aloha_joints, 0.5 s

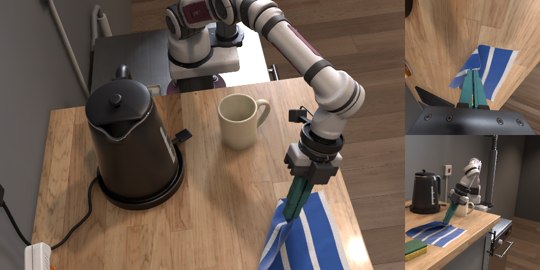R joints -25 47 51 -51 93 -4, 531 149 52, 25 -31 -92, -6 94 -33, 2. Camera 958 22 816, -64 -2 -77, 9 99 -10
[-0.442, 0.818, 0.886, -0.885, 1.618, -0.075, 0.03]

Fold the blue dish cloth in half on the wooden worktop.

[-0.601, 0.867, 0.851, -1.088, 1.724, 0.017, 0.06]
